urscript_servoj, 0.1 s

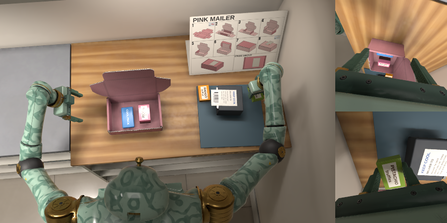R joints 59 53 -30 68 107 -133 38, 518 -510 971, 0 0 -100, -19 98 0, 49. L joints 50 37 -20 95 131 -140 -1, 498 249 1010, 1 -46 -89, 100 0 1, 100. Torso joints 342. Base. Camera 31 -75 2306, 31 -3 -95, -8 -100 1
servoj([1.0259, 0.9220, -0.5290, 1.1911, 1.8742, -2.3238, 0.6561]) # right
rq_move(141) # right
servoj([0.8663, 0.6470, -0.3422, 1.6629, 2.2918, -2.4505, -0.0158]) # left
rq_move(23) # left
set_torso([0.342])
set_base([0.000, 0.000, 0.0000])

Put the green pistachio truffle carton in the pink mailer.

servoj([1.0459, 0.9390, -0.6125, 1.3573, 2.0028, -2.3794, 0.8847]) # right
rq_move(154) # right
servoj([0.8654, 0.6467, -0.3413, 1.6622, 2.2913, -2.4506, -0.0167]) # left
